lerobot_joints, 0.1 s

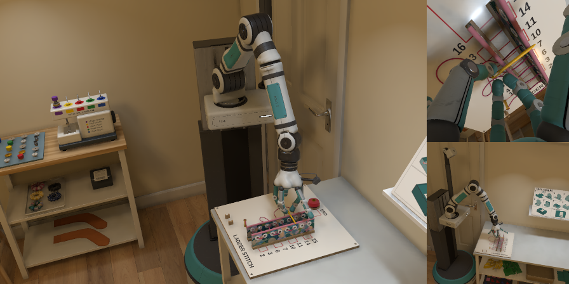R joints -20 37 118 -39 16 137, 551 132 78, 26 -10 -96, 15 -98 14, 14, tips 0 -15 147, 111 -37 131, 10 12 147, -8 12 146, -112 -36 130. Torso joints 738. Base. Camera 1838 -166 1095, -88 4 -48, 9 99 -9
{"j1.pos": -19.9, "j2.pos": 37.4, "j3.pos": 117.5, "j4.pos": -39.2, "j5.pos": 16.2, "j6.pos": 137.4, "grip.pos": 9, "thumb_x.pos": 0.0, "thumb_y.pos": -15.0, "thumb_z.pos": 146.7, "index_x.pos": 111.3, "index_y.pos": -36.5, "index_z.pos": 130.5, "middle_x.pos": 9.5, "middle_y.pos": 12.3, "middle_z.pos": 146.5, "ring_x.pos": -8.5, "ring_y.pos": 11.7, "ring_z.pos": 146.4, "little_x.pos": -111.8, "little_y.pos": -36.4, "little_z.pos": 130.2, "t1.pos": 738.2, "forward.pos": 0.0, "left.pos": 0.0, "turn_left.pos": 0.0}

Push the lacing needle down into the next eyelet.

{"j1.pos": -19.9, "j2.pos": 38.2, "j3.pos": 117.4, "j4.pos": -40.8, "j5.pos": 15.7, "j6.pos": 139.2, "grip.pos": 9, "thumb_x.pos": 0.0, "thumb_y.pos": -15.2, "thumb_z.pos": 146.8, "index_x.pos": 112.9, "index_y.pos": -37.1, "index_z.pos": 129.0, "middle_x.pos": 9.2, "middle_y.pos": 12.1, "middle_z.pos": 146.3, "ring_x.pos": -9.1, "ring_y.pos": 11.4, "ring_z.pos": 146.4, "little_x.pos": -113.9, "little_y.pos": -37.2, "little_z.pos": 128.0, "t1.pos": 738.2, "forward.pos": 0.0, "left.pos": 0.0, "turn_left.pos": 0.0}
